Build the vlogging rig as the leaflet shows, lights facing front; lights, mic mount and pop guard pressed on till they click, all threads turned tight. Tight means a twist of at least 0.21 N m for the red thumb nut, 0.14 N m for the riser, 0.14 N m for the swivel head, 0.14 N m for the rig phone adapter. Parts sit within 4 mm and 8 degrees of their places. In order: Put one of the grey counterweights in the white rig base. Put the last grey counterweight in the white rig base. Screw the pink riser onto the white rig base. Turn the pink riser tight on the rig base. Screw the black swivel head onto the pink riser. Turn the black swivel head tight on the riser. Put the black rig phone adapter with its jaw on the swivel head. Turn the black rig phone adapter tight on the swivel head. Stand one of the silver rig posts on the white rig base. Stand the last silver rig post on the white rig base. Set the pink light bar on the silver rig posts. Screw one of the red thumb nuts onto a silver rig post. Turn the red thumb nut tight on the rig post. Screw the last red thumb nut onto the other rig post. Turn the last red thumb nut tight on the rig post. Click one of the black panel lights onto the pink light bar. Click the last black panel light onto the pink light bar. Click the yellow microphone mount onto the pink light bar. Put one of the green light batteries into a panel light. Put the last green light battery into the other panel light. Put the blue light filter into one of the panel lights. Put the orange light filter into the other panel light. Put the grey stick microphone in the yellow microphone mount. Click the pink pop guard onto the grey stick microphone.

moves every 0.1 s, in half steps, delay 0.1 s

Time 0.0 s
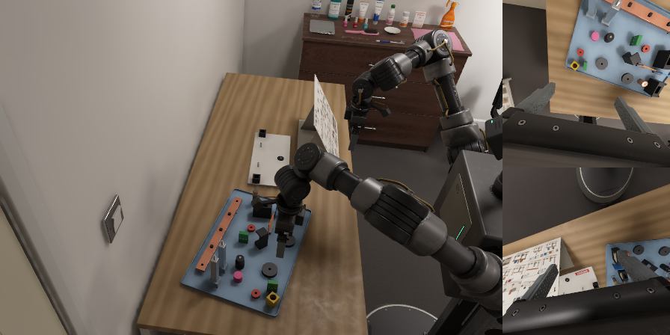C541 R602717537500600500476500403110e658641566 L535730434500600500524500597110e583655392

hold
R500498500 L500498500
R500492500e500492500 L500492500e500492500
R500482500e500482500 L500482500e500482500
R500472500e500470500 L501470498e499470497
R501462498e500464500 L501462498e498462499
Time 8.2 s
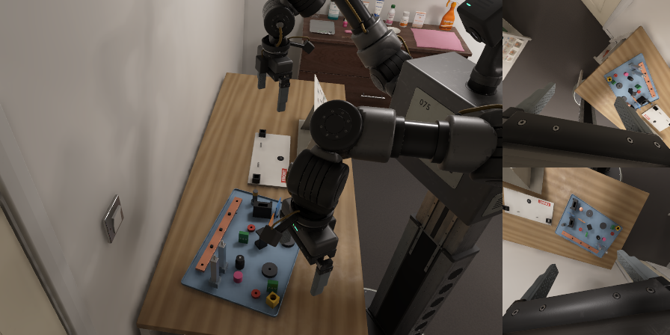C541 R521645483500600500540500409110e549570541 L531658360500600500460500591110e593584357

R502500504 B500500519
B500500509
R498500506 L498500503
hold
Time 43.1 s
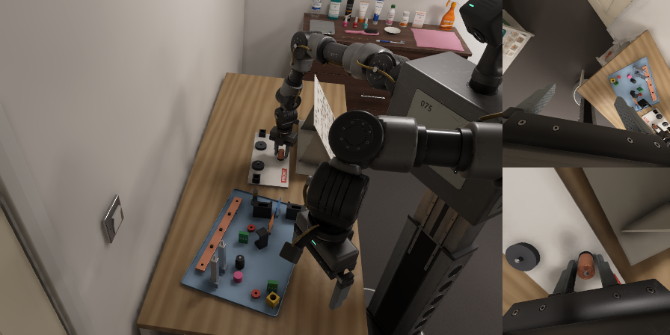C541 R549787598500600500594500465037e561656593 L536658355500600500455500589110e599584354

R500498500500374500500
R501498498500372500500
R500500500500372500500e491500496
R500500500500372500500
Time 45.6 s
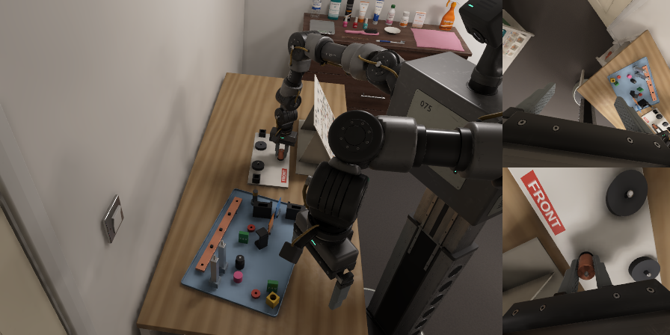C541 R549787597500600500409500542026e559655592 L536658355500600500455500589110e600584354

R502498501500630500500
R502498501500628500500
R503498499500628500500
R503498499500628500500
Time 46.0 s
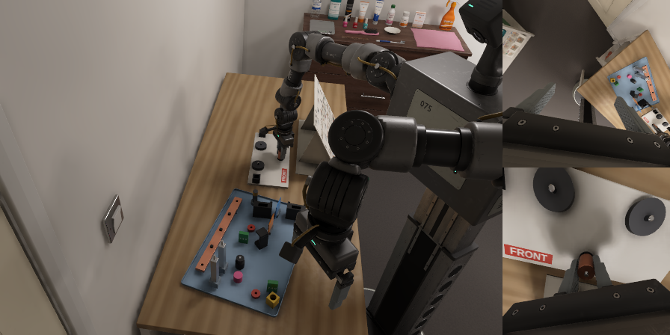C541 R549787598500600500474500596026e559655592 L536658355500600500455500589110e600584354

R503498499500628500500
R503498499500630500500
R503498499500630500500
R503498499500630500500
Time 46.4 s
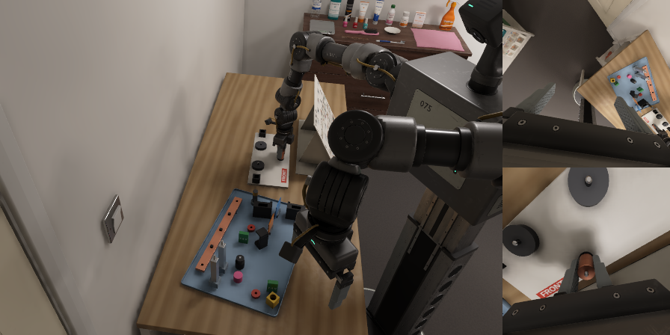C541 R549787598500600500557500582026e560656593 L536658355500600500455500589110e599584354

R503498499500628500500
R501498498500628500500e498496499
R501498498500628500500
R501498498500628500500
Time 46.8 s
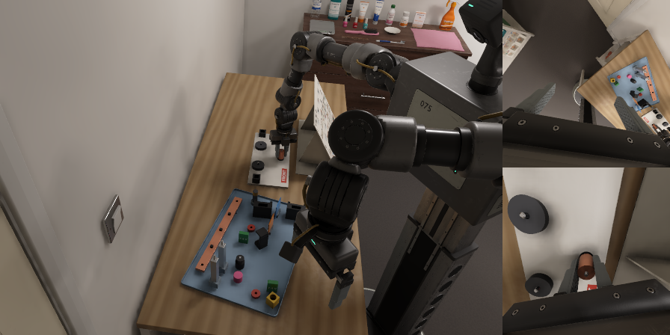C541 R549788598500600500600500510026e561656593 L536658355500600500455500589110e599584354

R501498498500630500500
R501498498500630500500
R501498498500628500500
R501498498500628500500
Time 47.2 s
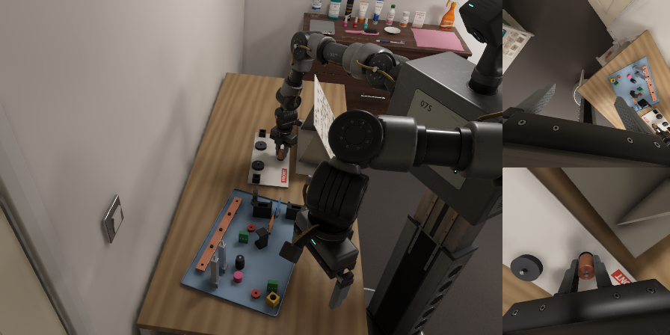C541 R549788598500600500571500430026e561656593 L536658355500600500455500589110e599584354

R501498498500628500500
R500498500500628500500
R500498500500630500500
R500498500500630500500
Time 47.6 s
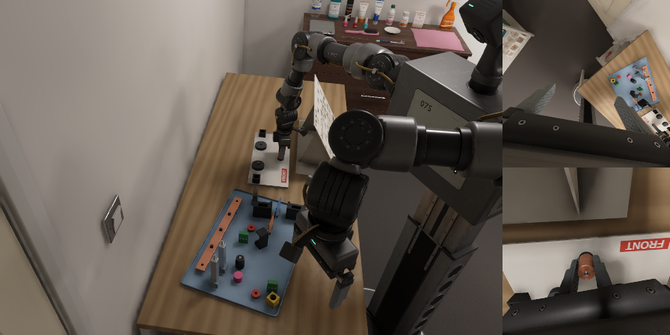C541 R550788598500600500493500400026e562656594 L536658355500600500455500589110e599584354

R500498500500630500500
R500498500500604500500e492498497
R500498500500556500500
hold
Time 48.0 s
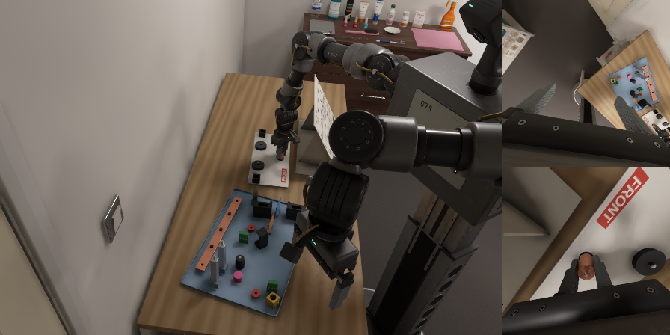C541 R549788597500600500426500433026e562656594 L536658355500600500455500589110e600584354

R500498500500502500500
hold
R500498500500500500511
hold
hold
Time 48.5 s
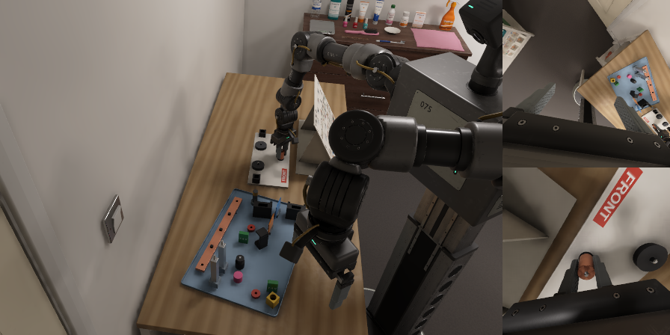C541 R549788597500600500424500435027e561656593 L536658355500600500455500589110e600584354

hold
R500500500500492500500
R500500500500452500500
R500500500500408500500
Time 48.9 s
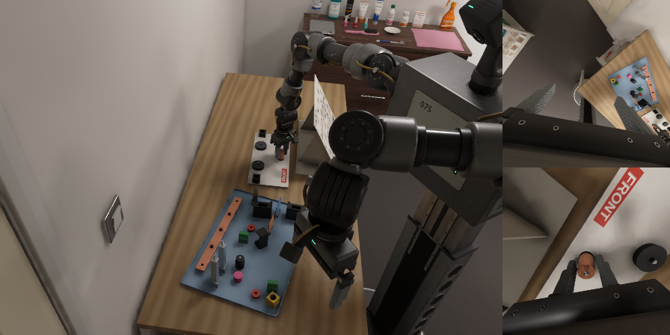C541 R549787598500600500427500432037e561656593 L536658355500600500455500589110e600584354

R501500498500380500500
R501500498500374500500
R501500498500372500500
R500500500500372500500
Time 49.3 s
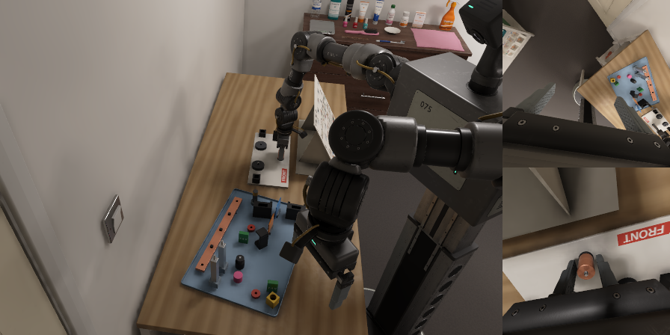C541 R549788597500600500496500400037e561656593 L536658355500600500455500589110e600584354

R500500500500372500500
R500500500500372500500
R502498501500372500500
R502498501502372501500
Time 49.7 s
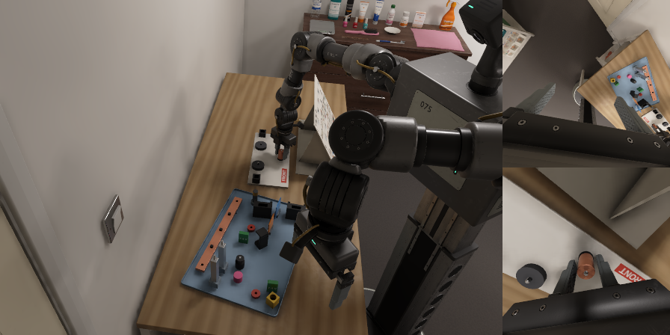C541 R549788597500600500574500432037e561656593 L536658355500600500455500589110e600584354

R500498500502372501500
R498500499500372500500
R500500500500374500500
R500500500500374500500
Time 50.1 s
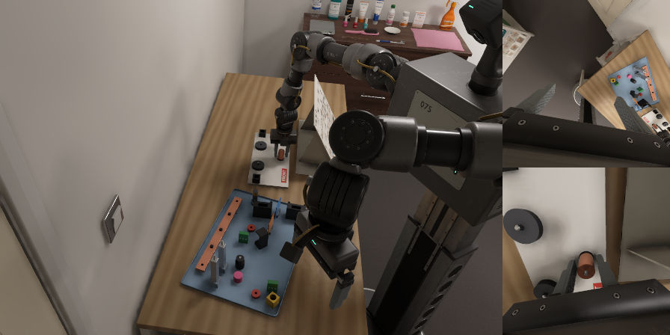C541 R549787598500600500599500512037e561656593 L536658355500600500455500589110e600584354

R501500498500374500500
R500500500500372500500
R500500500500372500500e492498495
R500498500500372500500
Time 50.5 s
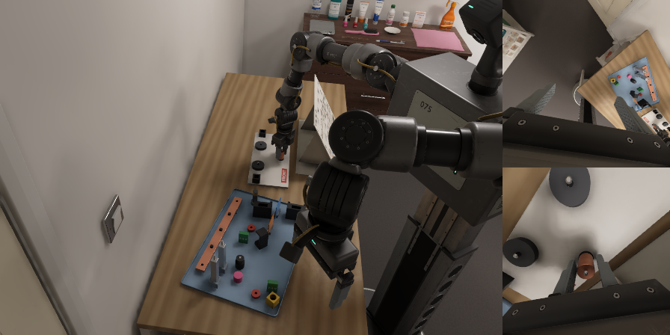C541 R549788598500600500555500583037e560656593 L536658355500600500455500589110e600584354

R498498499500374500500
R503500499500372500500
R503500499500372500500
R502500501500372500500
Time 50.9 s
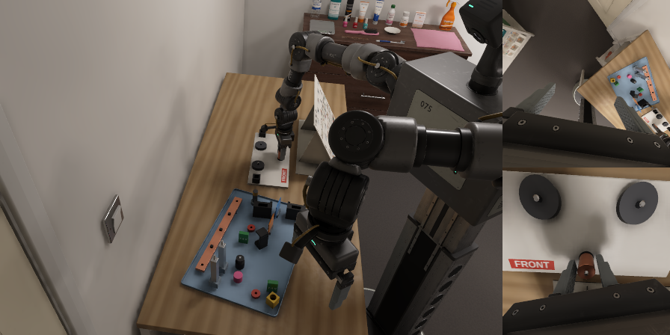C541 R549787598500600500473500596037e559655592 L536658355500600500455500589110e599584354

R500500500500374500500
R498500499500372500500
R500500500500372500500
R500500500500380500478
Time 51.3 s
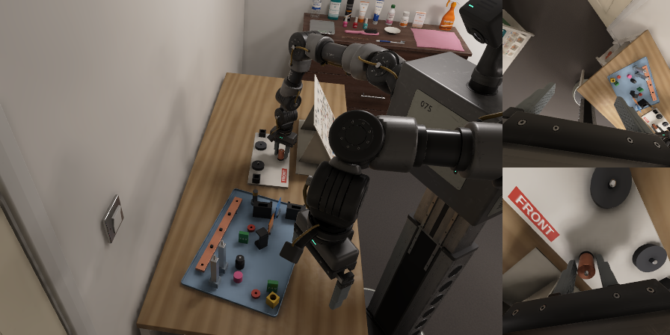C541 R549788598500600500409500542037e559656592 L536658355500600500455500589110e599584354

R500500500500420500500
hold
hold
R500498500500508500500
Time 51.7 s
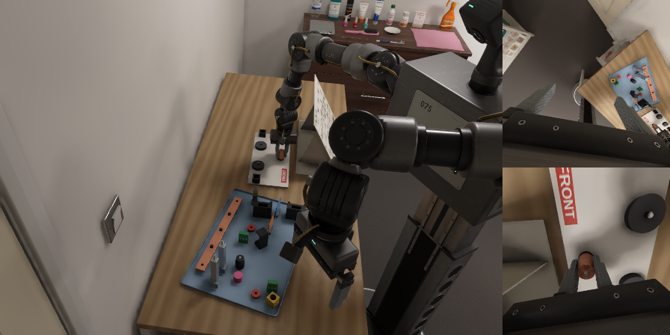C541 R549788598500600500400500497026e559656592 L536658355500600500455500589110e599584354

R500498500500548500500
R500498500500592500500
R500498500500620500500e500498500
R500498500500628500500
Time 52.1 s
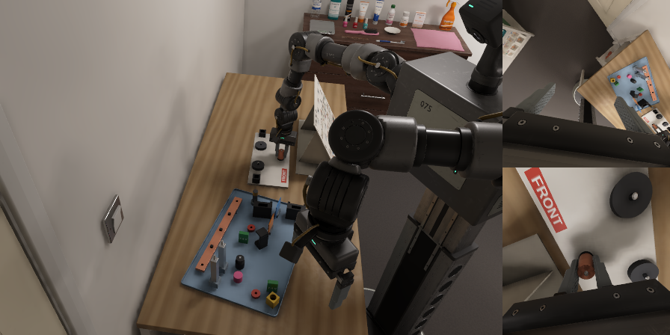C541 R549788598500600500407500536026e559656592 L536658355500600500455500589110e599584354

R500498500500628500500
R500498500500628500500
R500500500500626500500
R500500500500628500500
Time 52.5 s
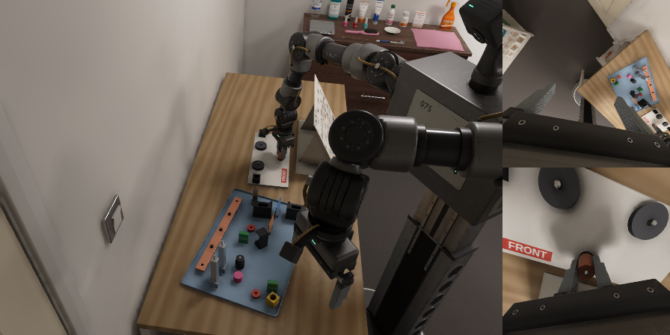C541 R549788598500600500467500594026e559656592 L536658355500600500455500589110e599584354

R500500500500628500500
R500500500500628500500
R500498500500628500500
R500498500500628500500
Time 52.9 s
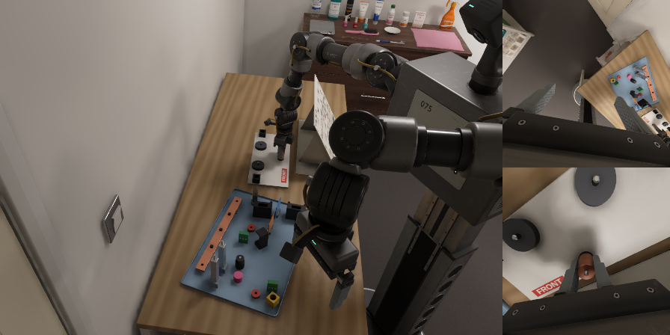C541 R549788598500600500550500587026e560656593 L536658355500600500455500589110e599584354

R500498500500628500500e498496499
R500498500500628500500
R500498500500628500500
R500498500500626500500
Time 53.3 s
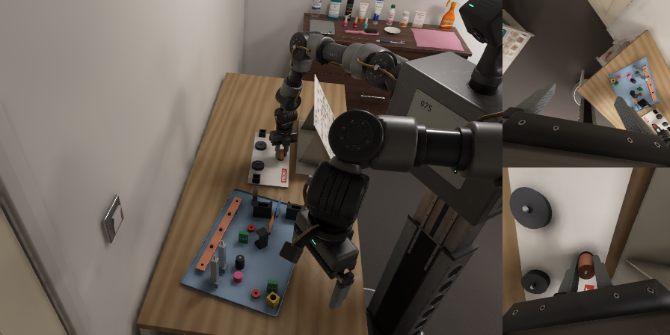C541 R549788598500600500598500518026e560656593 L536658355500600500455500589110e599584354

R500498500500626500500
R500498500500628500500
R500498500500628500500
R500498500500628500500
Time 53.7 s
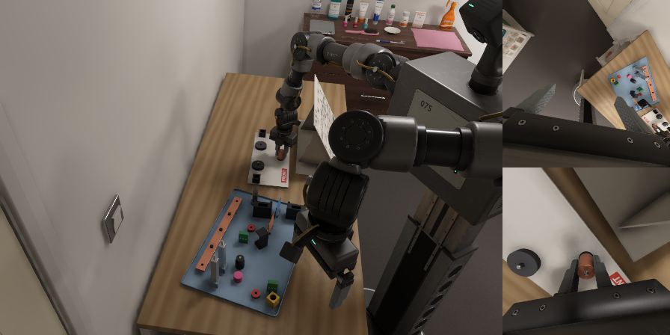C541 R549788598500600500578500437026e561656593 L536658355500600500455500589110e599584354

R500500500500628500500
R500500500500628500500
R500500500500628500500
R500500500500628500500
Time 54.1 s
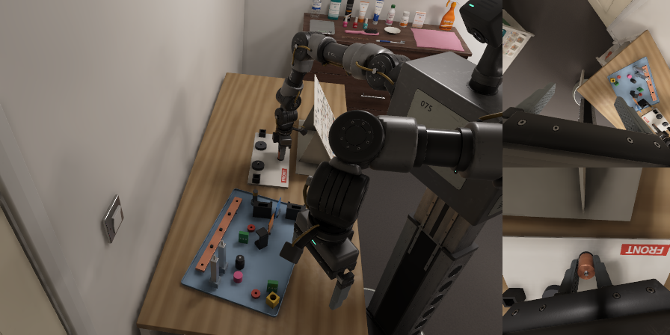C541 R549788598500600500503500400026e562656593 L536658355500600500455500589110e599584354

R500500500500628500500e498496499
R500500500500618500500
R500498500500580500500
R500498500500536500500
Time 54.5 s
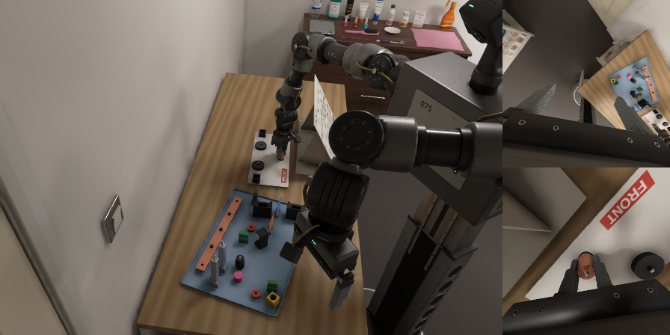C541 R549788598500600500429500430026e562656593 L536658355500600500455500589110e600584354

hold
hold
R500498500500500500511
hold
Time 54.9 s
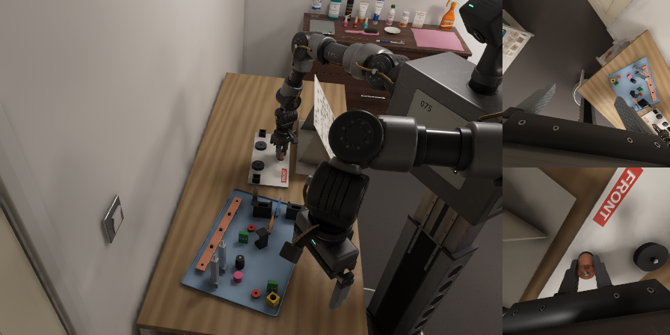C541 R549788598500600500424500435026e562656594 L536658355500600500455500589110e599584354

hold
R501500498
R501500498500492500500
R501500498500452500500
R500500500500406500500
